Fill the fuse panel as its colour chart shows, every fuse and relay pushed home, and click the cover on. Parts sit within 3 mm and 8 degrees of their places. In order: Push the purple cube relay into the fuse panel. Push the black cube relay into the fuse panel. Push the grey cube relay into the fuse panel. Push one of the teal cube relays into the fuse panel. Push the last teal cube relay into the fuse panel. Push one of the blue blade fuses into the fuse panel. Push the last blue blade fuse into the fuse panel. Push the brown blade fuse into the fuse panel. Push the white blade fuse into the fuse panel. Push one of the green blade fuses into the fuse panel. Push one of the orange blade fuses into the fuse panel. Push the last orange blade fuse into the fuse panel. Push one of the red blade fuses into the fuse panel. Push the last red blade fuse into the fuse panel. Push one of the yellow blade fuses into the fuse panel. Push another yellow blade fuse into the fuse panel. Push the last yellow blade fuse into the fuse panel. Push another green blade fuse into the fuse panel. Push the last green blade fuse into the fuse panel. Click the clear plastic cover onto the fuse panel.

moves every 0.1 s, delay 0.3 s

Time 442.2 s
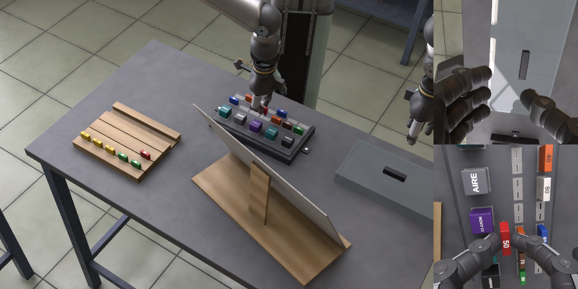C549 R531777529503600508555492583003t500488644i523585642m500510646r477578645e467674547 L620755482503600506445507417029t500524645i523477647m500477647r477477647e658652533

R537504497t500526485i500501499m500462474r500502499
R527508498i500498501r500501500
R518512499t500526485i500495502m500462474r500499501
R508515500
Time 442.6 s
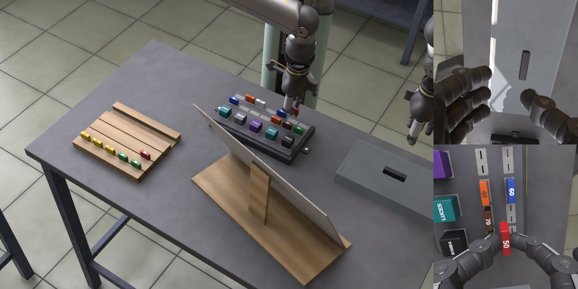C549 R555778528503600508555492583002t500489644i523586642m500509646r477579644e486676540 L620755482503600506445507417029t500524645i523477647m500477647r477477647e658652533

R501515501i500496502r500498501
R499509501i500496502
R499502501
hold
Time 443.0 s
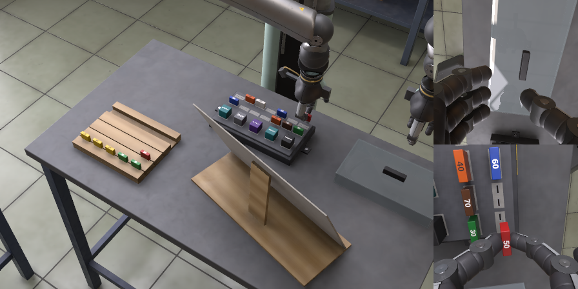C549 R562784527503600508555492583002t500489644i523581643m500509646r477579645e495680539 L620755482503600506445507417029t500524645i523477647m500477647r477477647e658652533

hold
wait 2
R497499501
hold
hold
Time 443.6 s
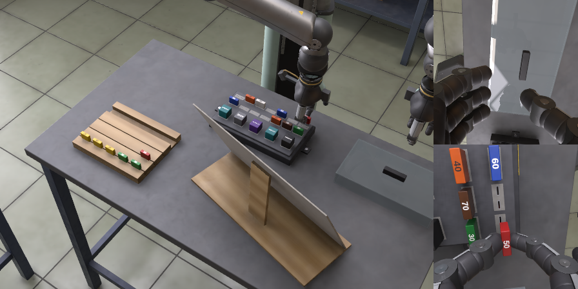C549 R562785527503600508554492583002t500489644i523578645m500509646r477578645e495682539 L620755482503600506445507417029t500524645i523477647m500477647r477477647e658652533

hold
R499500501500501500500
R498500500
R498500500
R498500500501500499500
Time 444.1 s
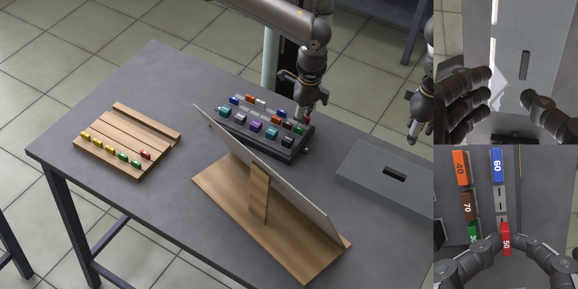C549 R561785527503600508555492583002t500489644i523578645m500509646r477578645e495682539 L620755482503600506445507417029t500524645i523477647m500477647r477477647e658652533

R499501501
R499502501
R499503502
R499504502
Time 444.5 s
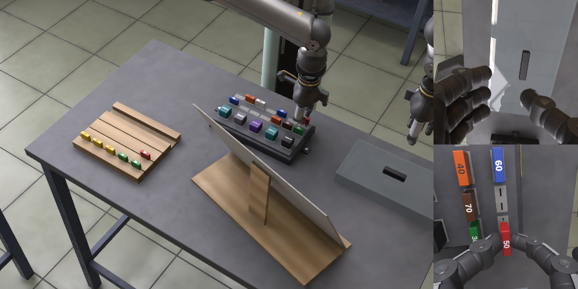C549 R561785526504600508555491583002t500489644i523578645m500509646r477578645e494682540 L620755482503600506445507417029t500524645i523477647m500477647r477477647e658652533

R499504501
R499504501
R499504501
hold
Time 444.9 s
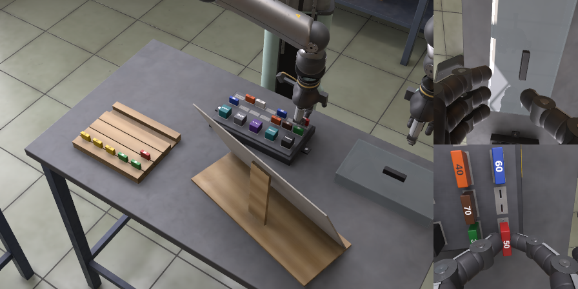C549 R561787526504600509555490583002t500490644i523578645m500509646r477578645e494683540 L620755482503600506445507417029t500524645i523477647m500477647r477477647e658652533

hold
R499504502
R499506502
R498508501
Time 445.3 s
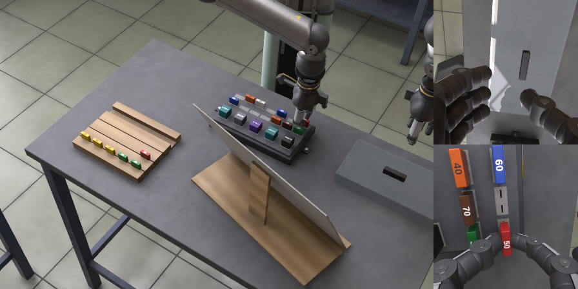C549 R561788526504600509555490583002t500490644i523578645m500509646r477578645e495684540 L620755482503600506445507417029t500524645i523477647m500477647r477477647e658652533

R498509501
R498510502
R498508502
hold
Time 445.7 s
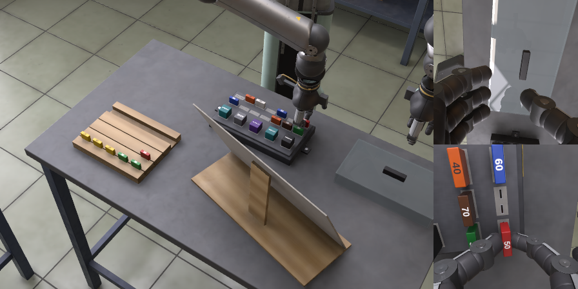C549 R561789526504600509555490583002t500490643i523578645m500510646r477578645e495684540 L620754482503600506445507417029t500524645i523477647m500477647r477477647e658652533

R499507502t500519490m500469482
R499504502t500507497m500488495
R499501502t500499500m500499500
R499500502m500500501
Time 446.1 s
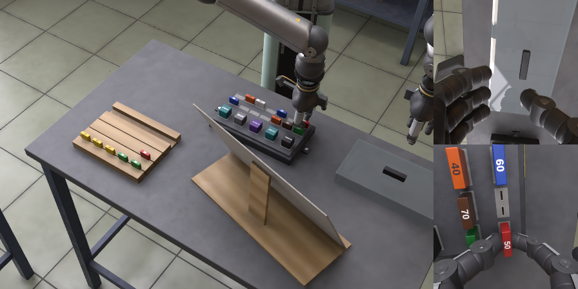C549 R561790526504600509555490583002t500490643i523578645m500510646r477578645e495685540 L620755482503600506445507417029t500524645i523477647m500477647r477477647e658652533

R499499502t500499500m500500499
R499498502t500499500m500500499
R499496502t500497500m500502499
R499490501t500497500
R498484501
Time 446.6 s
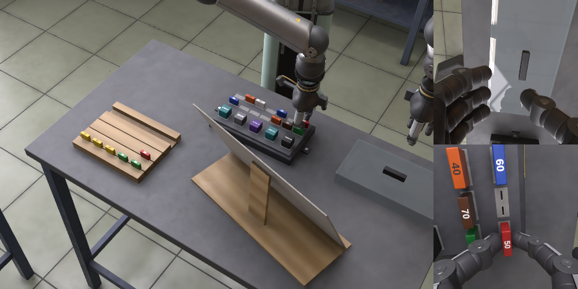C549 R561790526504600509555490583005t500489643i523578645m500512647r477578645e495685540 L620755482503600506445507417029t500524645i523477647m500477647r477477647e658652533

R492481503i500505498m500502500r500504498
R484481505t500499501i500514492r500514492
R472486507t500498501i500516491m500502501e476488503
R463490509t500498501i500513491r500513492
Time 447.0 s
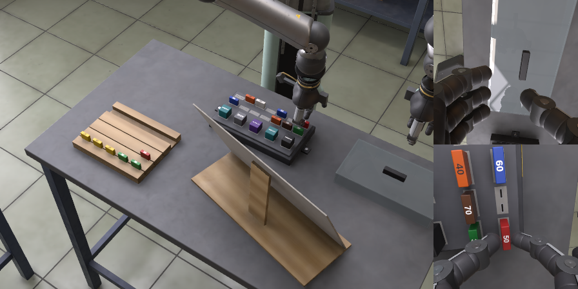C549 R561786526504600509555491583010t500486644i523578645m500514646r477578645e494683540 L620755482503600506445507417029t500524645i523477647m500477647r477477647e658652533

R454495509i500513491r500513491
R448499508i500509493r500510492
R446500506500500501500i500507494r500507494
R446499503r500504497
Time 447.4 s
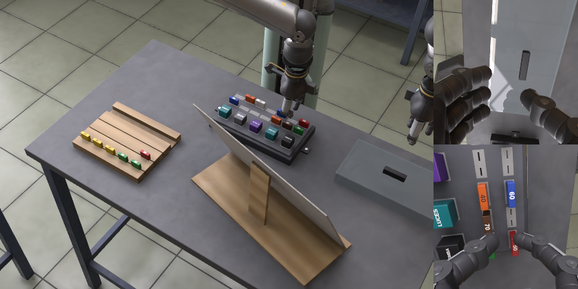C549 R550779529504600508555491583014t500484644i523593637m500516647r477591638e482677541 L620755482503600506445507417029t500524645i523477647m500477647r477477647e658651533

R447499500e463492521
R447500498e466492522
R447499495e469493523
R446499492t500499500i500501500e472493523
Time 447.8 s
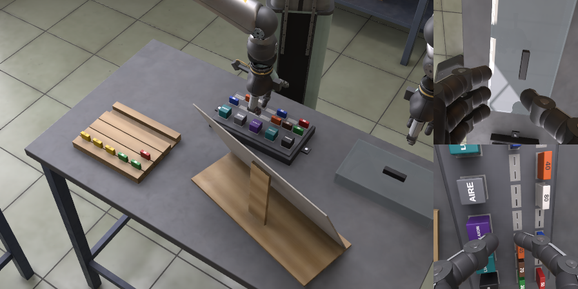C549 R530779531504600508555491583015t500484645i523601631m500516647r477601631e463675550 L620755482503600506445507417029t500524645i523477647m500477647r477477647e658652533

R448499489e477494521
R449499486499500500500e482494517
R449499483
R451500482
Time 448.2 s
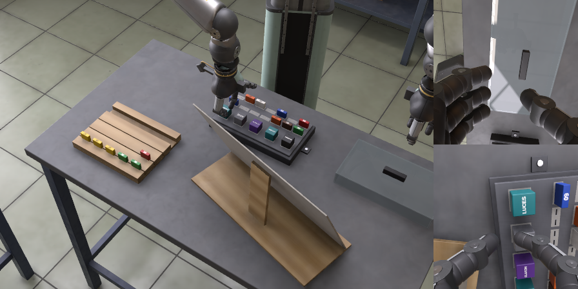C549 R504779528504600509555491583015t500483645i523602629m500516647r477602629e449672560 L620754482503600506445507416029t500524645i523477647m500477647r477477647e658651533

R452499479500500501500
R453499476
R455498474
R457499473
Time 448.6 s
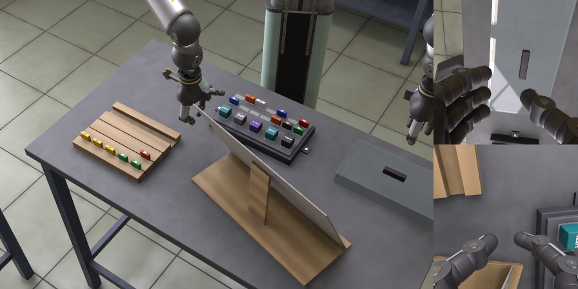C549 R482779521504600508555491583015t500483645i523603629m500516647r477602629e441670567 L620754482503600506445507417029t500524645i523477647m500477647r477477647e658651533

R461502474499500501500
R469506477
R477512482
R485516488
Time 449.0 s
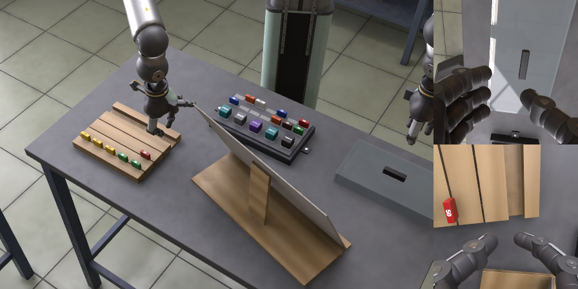C549 R461779509504600508555491583016t500483645i523603629m500516647r477602629e443670566 L620754482503600506445507417029t500524645i523477647m500477647r477477647e658651533

R493511495
R499502499
R501499501
hold
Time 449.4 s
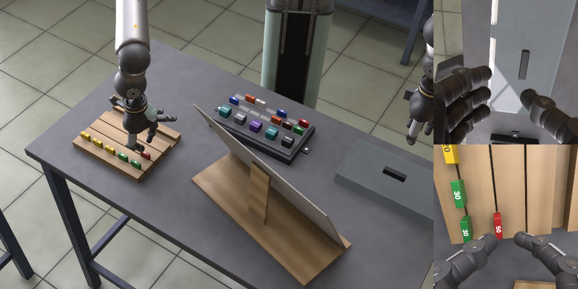C549 R451784501504600508555491583016t500483645i523603629m500516647r477602629e449674560 L620755482504600506445507417029t500524645i523477647m500477647r477477647e658651533

hold
hold
R502499501
hold
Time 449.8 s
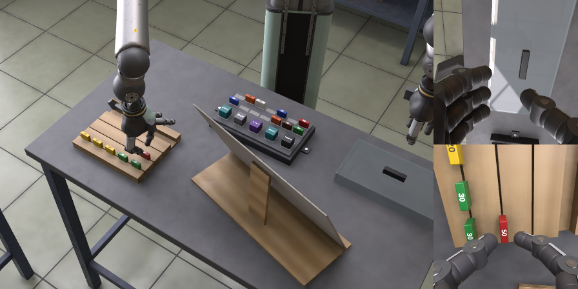C549 R450786500503600508555492583016t500483645i523603629m500516647r477602629e450675559 L620754482503600506445507417029t500524645i523477647m500477647r477477647e658651533

hold
hold
R501504502
R501509502
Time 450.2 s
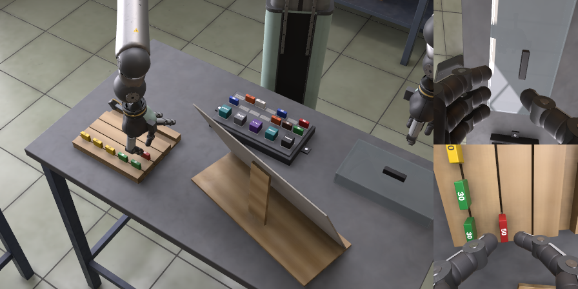C549 R450786500503600508555492583016t500483645i523603629m500516647r477602629e450675559 L620755482503600506445507417029t500524645i523477647m500477647r477477647e658651533

R501511501
R500511501t500501500m500498500
R500508502t500504500m500494500
R500503502
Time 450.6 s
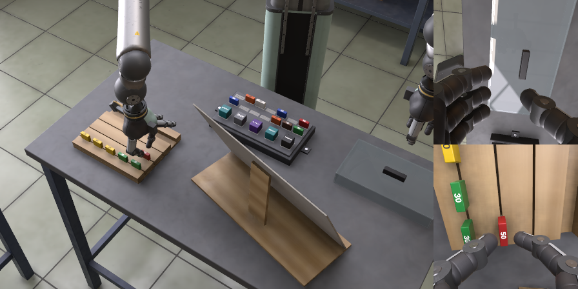C549 R451788500503600508555492583016t500483645i523603629m500516647r477602629e451676559 L620754482503600506445507417029t500524645i523477647m500477647r477477647e658651533

Rt500504500
Rt500503499m500495498
R501499501t500509496i500497502m500485493r500497502
R501499501t500514494i500494505m500477488r500494505
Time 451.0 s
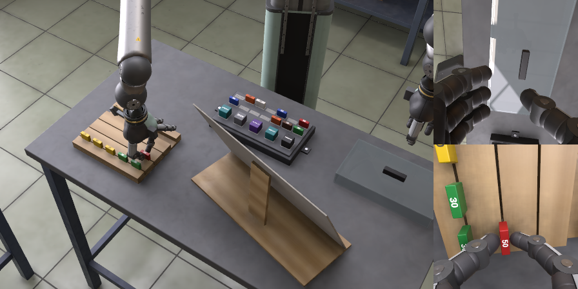C549 R450792500503600508555492583008t500485645i523603629m500511647r477602629e452679558 L620755482503600506445507417029t500524645i523477647m500477647r477477647e658651533

Rt500515493i500494505r500494505
R501498502i500494505m500478488r500494505
R501493502i500494505m500478489r500494505
R500487502t500514494i500493505m500479489r500493505
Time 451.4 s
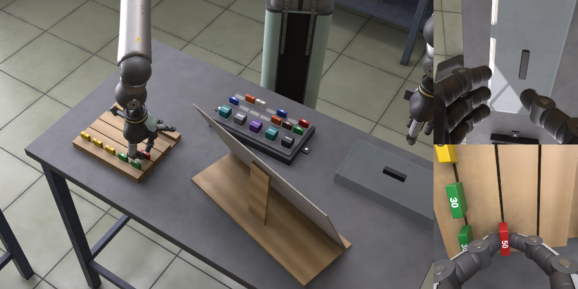C549 R450792500503600508555492583003t500487644i523599632m500508646r477599632e452679558 L620755482503600506445507417029t500524645i523477647m500477647r477477647e658651533

R500481501i500493505r500493505
R502477502
R507475507t500513494i500495503m500480490r500495503
R513475512e490483507
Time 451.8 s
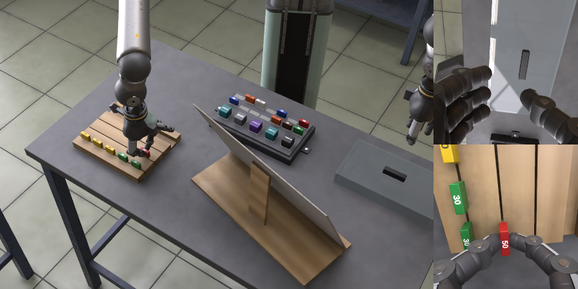C549 R450789500503600508555492583003t500488644i523593637m500509646r477593637e451677559 L620755482503600506445507417029t500524645i523477647m500477647r477477647e658651533

R522481519e489485511
R531487525i500497502r500498501e489490512
R539494529i500497502r500497501
R544498531i500497501m500481490
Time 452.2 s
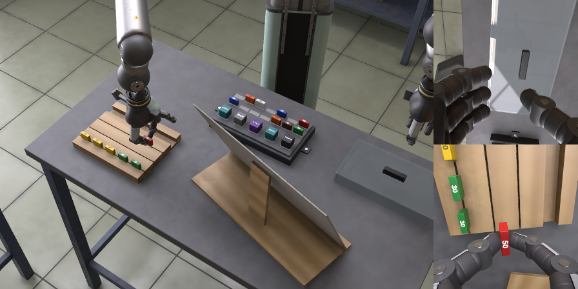C549 R454778503503600507555492583003t500488644i523586642m500509646r477586642e446670562 L620755482503600506445507417029t500524645i523477647m500477647r477477647e658651533

R547499531i500499500r500497501
R547500530t500512495r500496502
R549500529i500497501r500495502
R550500527e510501489
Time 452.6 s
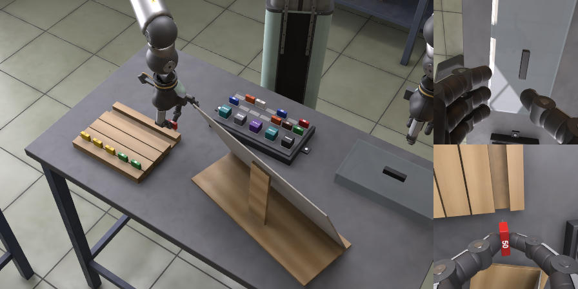C549 R469776514503600507555493583003t500488644i523583643m500509646r477583643e441668568 L620754482503600506445507417029t500524645i523477647m500477647r477477647e658652533

R550499524
R551499523i500497501m500481491
R552500522
R551500520t500515493i500499500m500477488r500501500
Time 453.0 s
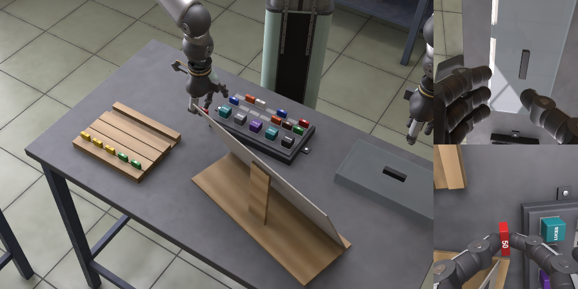C549 R492776527502600507555493583003t500488644i523580644m500509646r477578645e442669567 L620754482503600506445507417029t500524645i523477647m500477647r477477647e658651533

R547502517t500524487i500501500m500465477r500502499
R540505514t500525485i500501500m500463474e528507479
R530508510500500499500t500526485m500463474
R520511507i500499501r500499500
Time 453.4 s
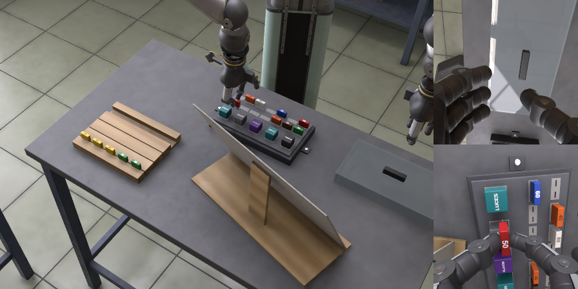C549 R515776536503600507555493583003t500488644i523578645m500509646r477578645e451672558 L620755482503600506445507417029t500524645i523477647m500477647r477477647e658651533

R509514504m500462474
R502515502
R499510501
hold
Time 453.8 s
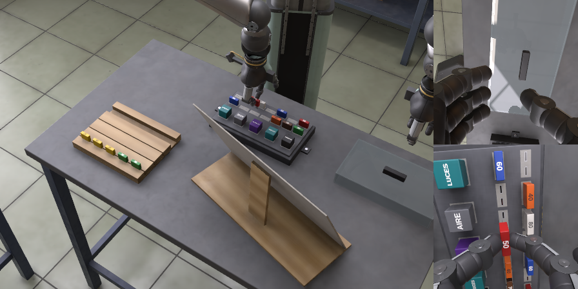C549 R527781539503600507555492583002t500489643i523579645m500509646r477578645e460675551 L620755482503600506445507417029t500524645i523477647m500477647r477477647e658652533

hold
hold
hold
hold
R499499501
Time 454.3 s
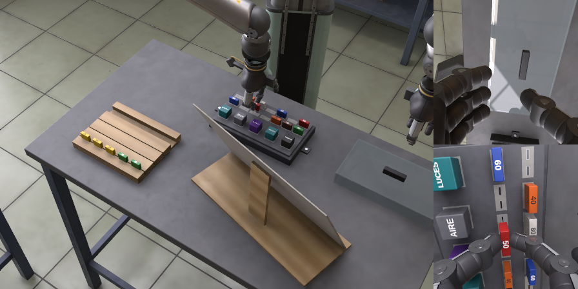C549 R527784540503600507555492583002t500489643i523578645m500508646r477577645e461678551 L620755482503600506445507417029t500524645i523477647m500477647r477477647e658652533

hold
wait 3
R500500501502500500500
R499502501
R500504501
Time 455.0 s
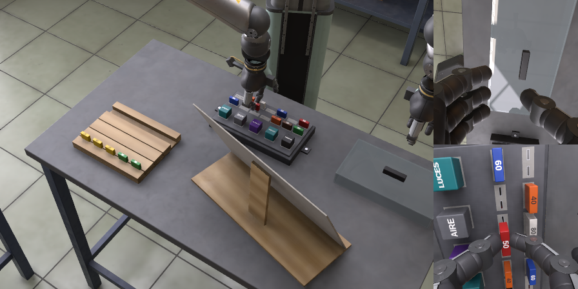C549 R526784539503600507555492583002t500489643i523578645m500508646r477577645e461678551 L620755482503600506445507417029t500524645i523477647m500477647r477477647e658652533

R500505502
R500505502
R499504502
R499503501
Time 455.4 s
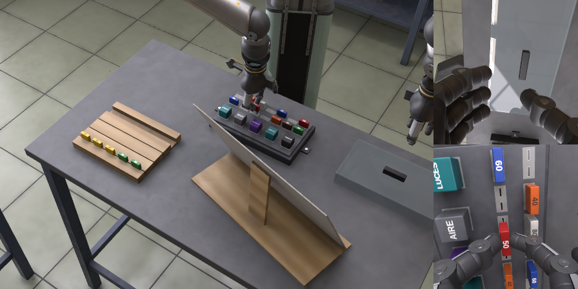C549 R526785539503600509555491583002t500489643i523578645m500508646r477577645e461679551 L620755482503600506445507417029t500524645i523477647m500477647r477477647e658652533

R499504501
R500504501
hold
R499501501
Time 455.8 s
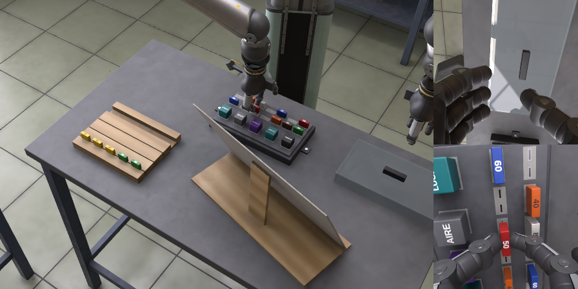C549 R526787540504600509555490583002t500489643i523578645m500509646r477577645e462680551 L620754482503600506445507417029t500524645i523477647m500477647r477477647e658652533

hold
hold
R499503501
R499505501
